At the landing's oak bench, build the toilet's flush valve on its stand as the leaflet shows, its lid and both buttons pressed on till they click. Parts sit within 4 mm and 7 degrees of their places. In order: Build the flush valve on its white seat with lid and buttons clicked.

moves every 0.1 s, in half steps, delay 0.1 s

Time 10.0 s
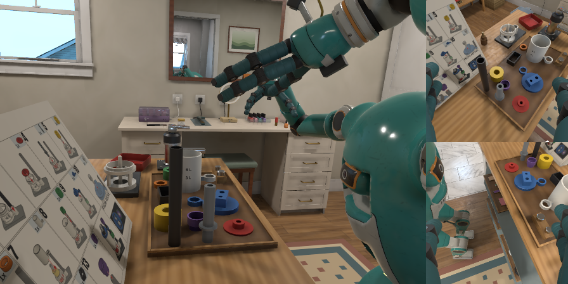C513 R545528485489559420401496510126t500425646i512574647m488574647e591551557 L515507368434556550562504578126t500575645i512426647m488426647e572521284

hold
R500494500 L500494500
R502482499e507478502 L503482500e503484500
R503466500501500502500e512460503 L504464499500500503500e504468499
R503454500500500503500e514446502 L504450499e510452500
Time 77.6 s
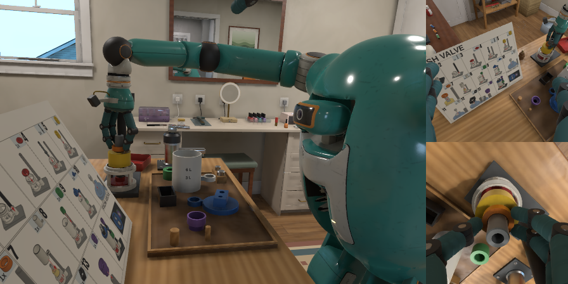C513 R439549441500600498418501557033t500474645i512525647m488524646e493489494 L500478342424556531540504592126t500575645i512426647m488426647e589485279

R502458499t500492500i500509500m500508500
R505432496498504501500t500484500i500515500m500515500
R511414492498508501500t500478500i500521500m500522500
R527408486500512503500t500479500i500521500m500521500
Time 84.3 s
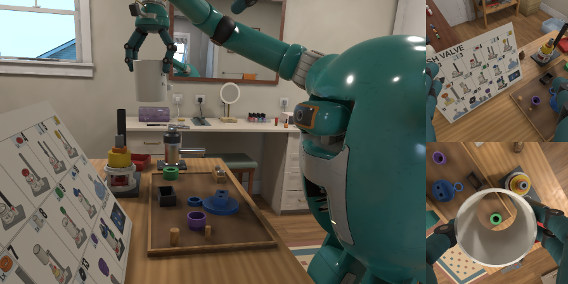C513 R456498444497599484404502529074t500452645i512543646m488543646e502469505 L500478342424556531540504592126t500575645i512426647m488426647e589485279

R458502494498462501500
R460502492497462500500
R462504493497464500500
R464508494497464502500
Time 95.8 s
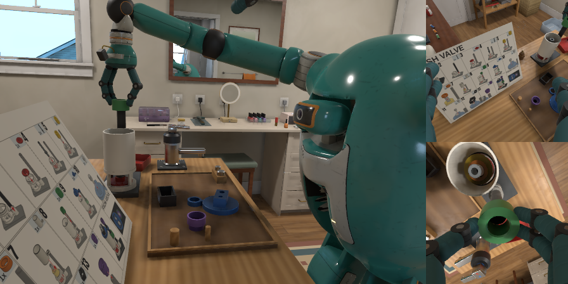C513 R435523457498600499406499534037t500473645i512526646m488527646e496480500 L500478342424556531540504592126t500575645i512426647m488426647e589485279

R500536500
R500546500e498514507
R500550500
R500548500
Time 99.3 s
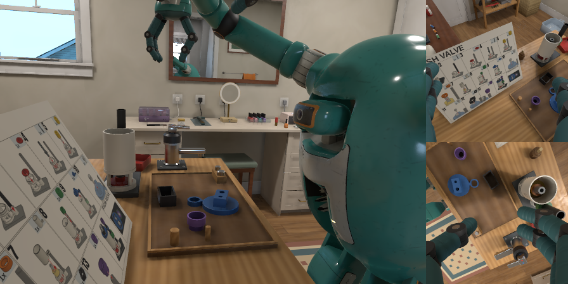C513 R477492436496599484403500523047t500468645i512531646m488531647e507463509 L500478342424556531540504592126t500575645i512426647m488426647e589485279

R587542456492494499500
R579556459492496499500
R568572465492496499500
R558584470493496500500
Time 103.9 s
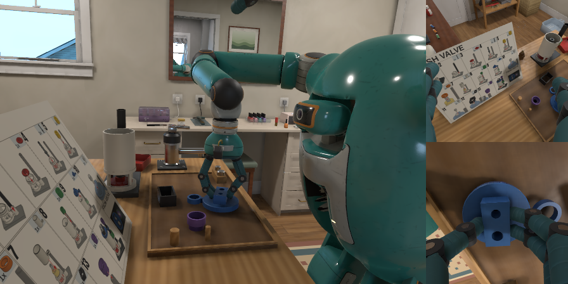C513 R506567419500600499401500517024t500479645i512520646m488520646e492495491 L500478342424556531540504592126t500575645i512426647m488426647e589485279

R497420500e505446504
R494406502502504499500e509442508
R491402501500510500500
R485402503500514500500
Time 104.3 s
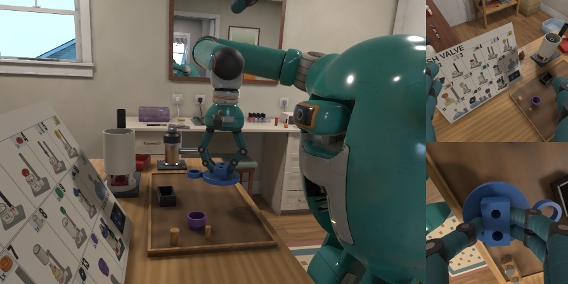C513 R505548419499600499402500520024t500479645i512520646m488520646e494483493 L500478342424556531540504592126t500575645i512426647m488426647e589485279

R479402508502516499500
R468404511502520499500
R457410512500524500500
R443422517500530500500
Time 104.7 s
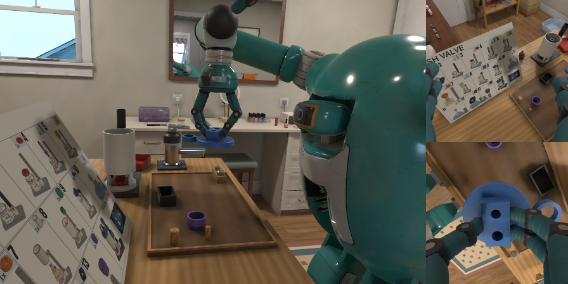C513 R499528421500600500406500534024t500479645i512520646m488520646e497473496 L500478342424556531540504592126t500575645i512426647m488426647e589485279

R431434521500534500500
R423450524500536500500
R422462525501536502500e508486507
R419472525501536502500e505490504
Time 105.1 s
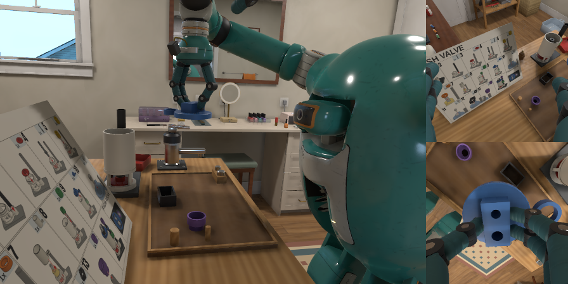C513 R483516427500600499418501557024t500479645i512520646m488520646e499469499 L500478342424556531540504592126t500575645i512426647m488426647e589485279

R417480526501536502500e503492498
R417486526500534500500
R417490526500534500500
R417496526501536502500
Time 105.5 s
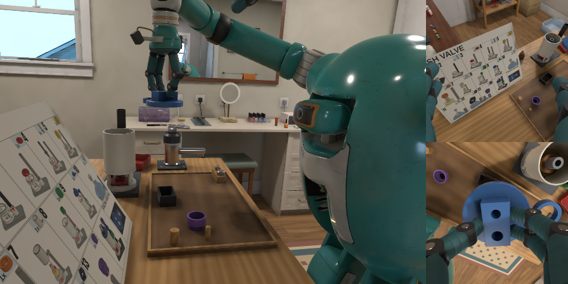C513 R466512432501600499436501576024t500479645i512520646m488520646e499468498 L500478342424556531540504592126t500575645i512426647m488426647e589485279

R419498525501536502500
R422498522501536502500
R427502522501536502500
R434504521501536502500
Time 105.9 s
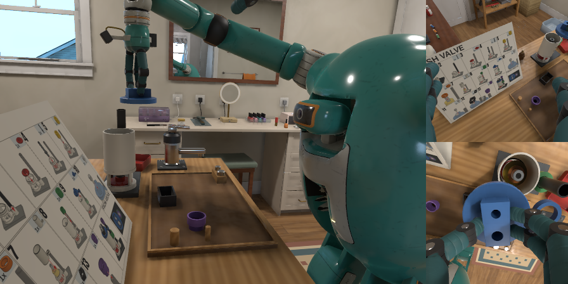C513 R449512438501600499458501591024t500479645i512520646m488520646e497470492 L500478342424556531540504592126t500575645i512426647m488426647e589485279

R440506519501534502500
R457510512500528503500
R473516507500520503500
R488520504500510500500
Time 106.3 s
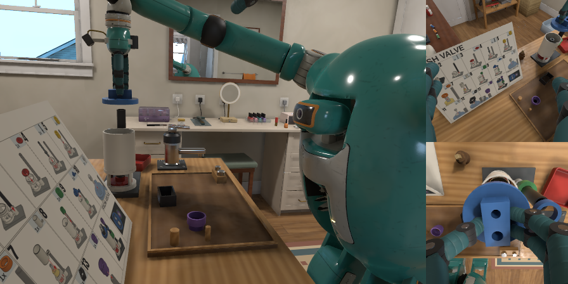C513 R439515441501600499479501598024t500479645i512520646m488520646e495472488 L500478342424556531540504592126t500575645i512426647m488426647e589485279

R497524502500504500500
R500516500
R500506500
hold
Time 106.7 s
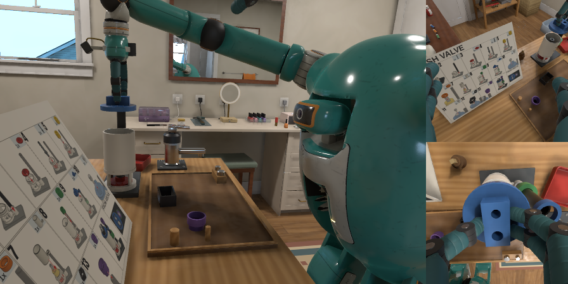C513 R439518441501600499481501598024t500479645i512520646m488520646e495474488 L500478342424556531540504592126t500575645i512426647m488426647e589485279

hold
R500506500501500502500e502492503
R500510503e502496506
R501512502
R500510500498502501500
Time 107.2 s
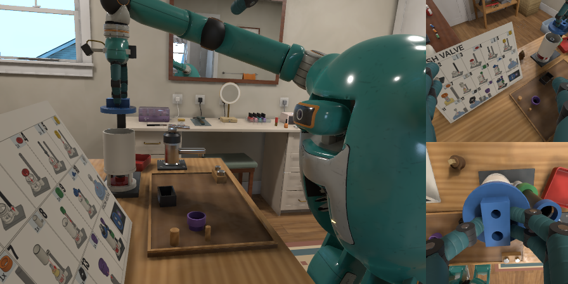C513 R439519441500600500481500598024t500479645i512520646m488520646e495473489 L500478342424556531540504592126t500575645i512426647m488426647e589485279

R500512500
R500510500
R500506500
hold
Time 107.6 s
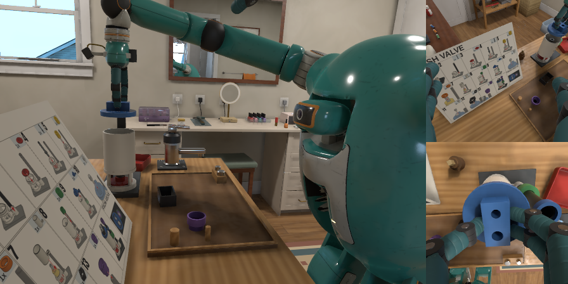C513 R439522441500600499481501598024t500479645i512520646m488520646e495474490 L500478342424556531540504592126t500575645i512426647m488426647e589485279

hold
R500516500
R500534500502500499500
R500542500
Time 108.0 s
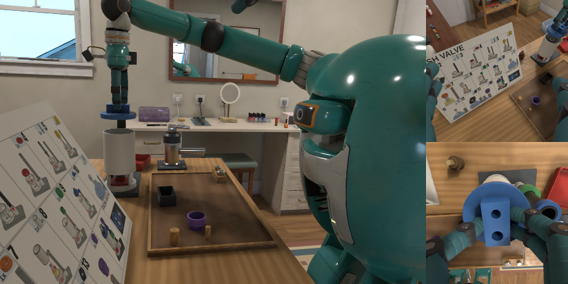C513 R439525441500600499481500598024t500479645i512520646m488520646e495476490 L500478342424556531540504592126t500575645i512426647m488426647e589485279

R502540499
R500530500
R500520500
R500516500
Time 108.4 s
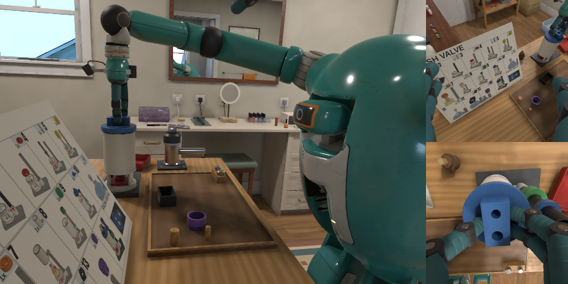C513 R439532441500600500482500598024t500479645i512520646m488520646e494479491 L500478342424556531540504592126t500575645i512426647m488426647e589485279

R500516500
R500518500
R500518500
R500526500
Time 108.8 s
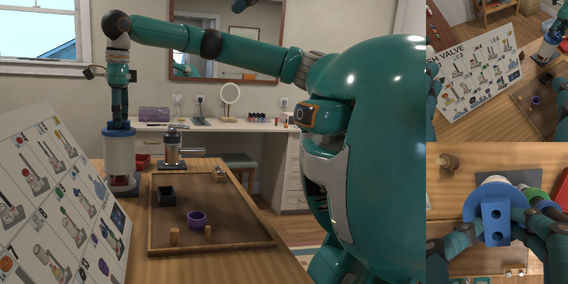C513 R439534441499600499482500598024t500479645i512520646m488520646e494480492 L500478342424556531540504592126t500575645i512426647m488426647e589485279

R500530500
R500530500
hold
R500518503
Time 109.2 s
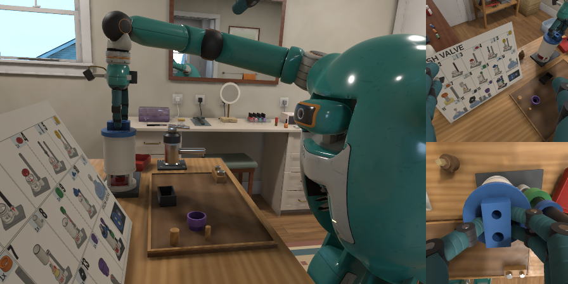C513 R439534441499600499482501598024t500480644i512520646m488520646e494481492 L500478342424556531540504592126t500575645i512426647m488426647e589485279

R500508503
R500498503
R500490503
R501490502
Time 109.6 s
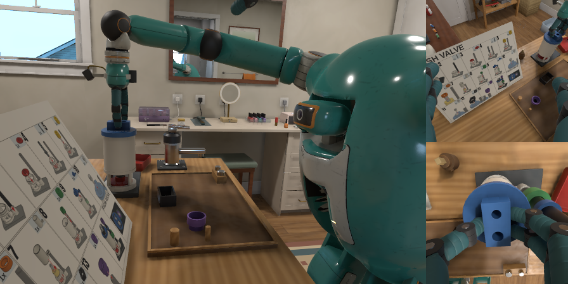C513 R438534441500600500481500598024t500479645i512520646m488521646e494481491 L500479342424557531540504592126t500575645i512426647m488426647e589485279

R500492500
hold
hold
R500506500
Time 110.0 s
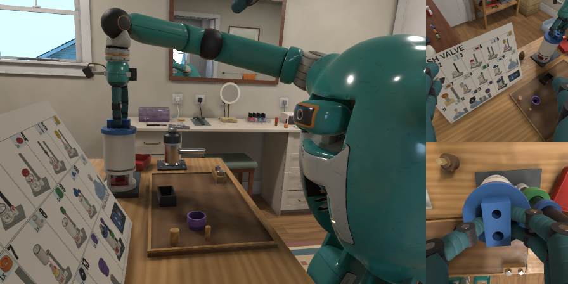C513 R438533441500600500482500598024t500479645i512520646m488521646e494480491 L500478342424556531540504592126t500575645i512426647m488426647e589485279

R500510500
Re500496500
hold
hold
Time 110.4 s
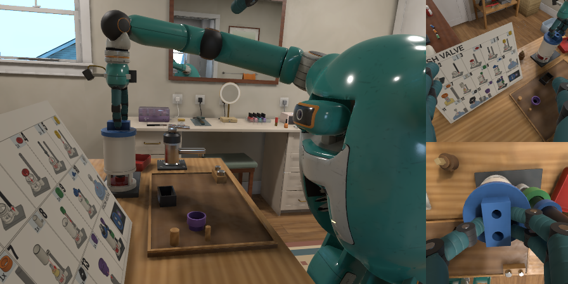C513 R438534441500600500482500598024t500479645i512520646m488521646e494480491 L500478342424556531540504592126t500575645i512426647m488426647e589485279

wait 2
Rt500513496i500489497m500489497
R500500500t500501500i500499500m500499500
Rt500499500i500501500m500501500
R500496500t500498500i500503500m500503500
R500482500t500498500i500503500m500503500
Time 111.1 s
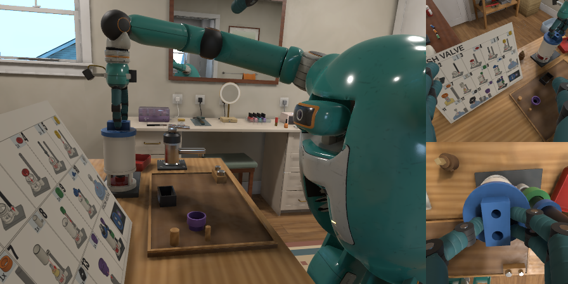C513 R438534441500600500482500598029t500477645i512522647m488523647e494480491 L500478342424556531540504592126t500575645i512426647m488426647e589485279

R503468500500498500500
R522474506500486500500
R543488515500474500500t500499500i500501500m500501500
R564502523500466500500t500498500i500501500
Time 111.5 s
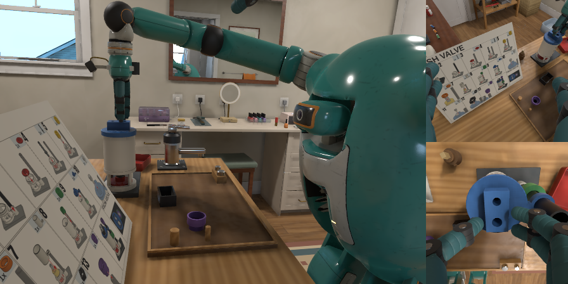C513 R443529442499600500472500596033t500475645i512524647m488525647e496477496 L500478342424556531540504592126t500575645i512426647m488426647e589485279

R576512526499464498500m500501500
R584522527500464497500e528496569
R587524528500466497500i500501500
R591528530500466497500
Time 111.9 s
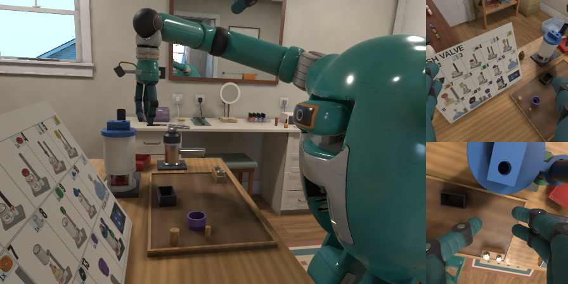C513 R460532448499600500448499585035t500474646i512525647m488525647e502476511 L500478342424556531540504591126t500575645i512426647m488426647e589485279

R594530530499466498500
R594532530499466498500
R591532530500466497500
R590534528500466497500
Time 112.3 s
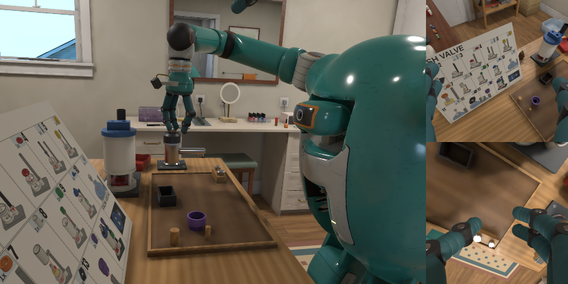C513 R481539455499600500428499569035t500474646i512526647m488525647e510478523 L500478342424556531540504591126t500575645i512426647m488426647e589485279

R587538528499466498500e537502544
R587542528499466498500e537502540
R582546527499466498500e533506535
R571556522500466497500
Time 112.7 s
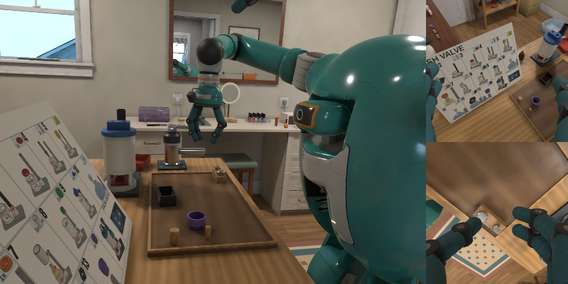C513 R499548460499600500413499549035t500474646i512526647m488525647e518479532 L500478342424556531540504592126t500575645i512426647m488426647e589485279

R555560517502468499500
R533554511500480500500
R514542505499492498500
R503524500
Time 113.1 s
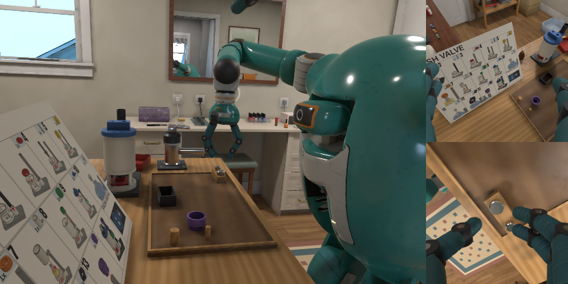C513 R507560463499600500406499534035t500474646i512526647m488525647e519483534 L500478342424556531540504592126t500575645i512426647m488426647e589485279

R500508500500498500500
hold
hold
R500514500t500501500i500499500m500499500
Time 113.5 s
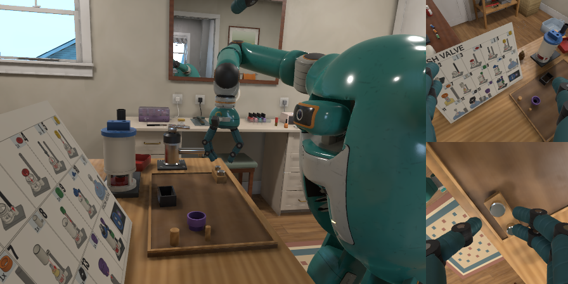C513 R507561463499600500406499533035t500474646i512526647m488525647e519484534 L500478342424556531540504592126t500575645i512426647m488426647e589485279

R500530500t500504499i500496499m500497499
R499538498t500501500i500499500m500499500
R499538498i500499500
R500530500
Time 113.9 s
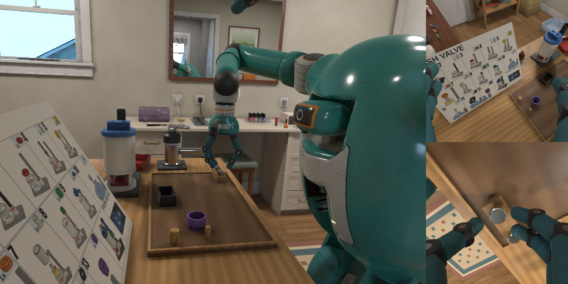C513 R507568462499600500406500533032t500475645i512524647m488524646e517488533 L500478342424556531540504592126t500575645i512426647m488426647e589485279

R501520502
hold
R500504500
hold
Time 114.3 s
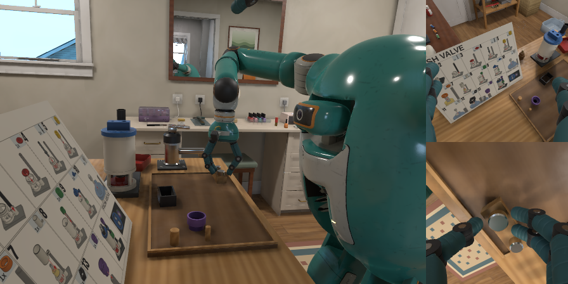C513 R507571463499600500406499533032t500475645i512524647m488524647e516489533 L500478342424556531540504592126t500575645i512426647m488426647e589485279

hold
Rt500504500i500496500m500496500
Rt500505500i500495500m500495500
Rt500505500i500495500m500495500
Rt500505500i500495500m500495500
Rt500505500i500495500m500495500
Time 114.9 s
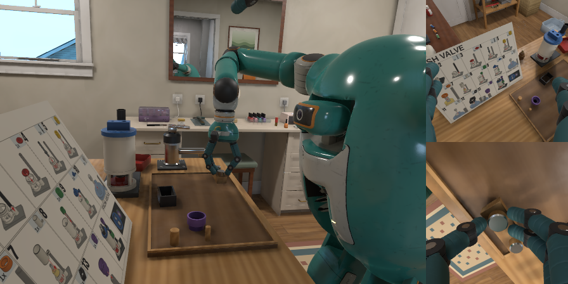C513 R507571463499600500406499533021t500481645i512518647m488519647e516489533 L500478342424556531540504592126t500575645i512426647m488426647e589485279

Rt500505500i500495500m500495500
Rt500499500i500499500m500495500
Rt500505498i500496498m500496498
R500500500t500515494i500489496m500490496
Rt500523489i500484493m500486493
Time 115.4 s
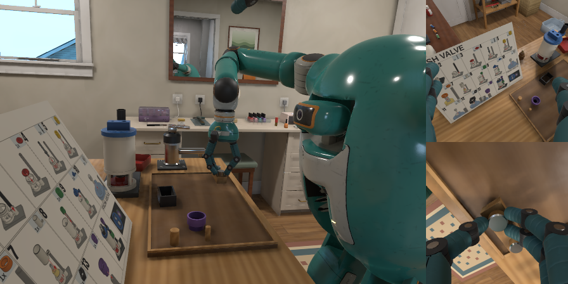C513 R507571463499600500406499533017t500482646i512516646m488515647e516489533 L500478342424556531540504592126t500575645i512426647m488426647e589485279

R500496500t500517492i500488495m500488495
R500482500i500487495
R500464500t500516493i500486495m500487495
R498444497500502500500t500517493
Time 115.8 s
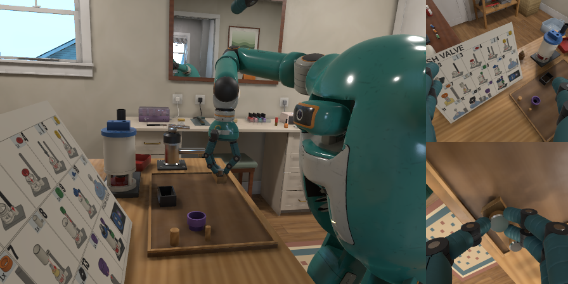C513 R507568463499600500406499533014t500485645i512515646m488515646e517487534 L500478342424556531540504592126t500575645i512426647m488426647e589485279

R496430491500504500500
R489420471502508499500t500518492i500485494m500486494e489464481
R479418454502514499500t500520491i500483494m500484494e472464461
R465424442500518500500t500521490i500482493m500483493e462470448
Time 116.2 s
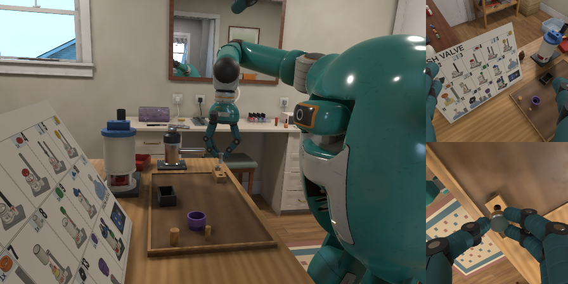C513 R505552459499600500407499538014t500485645i512515646m488515646e515480530 L500478342424556531540504592126t500575645i512426647m488426647e589485279

R453432435500520500500t500522489e457476442
R441440437500520500500i500482492
R433444442500520500500i500481492m500482493
R426448450500520500500
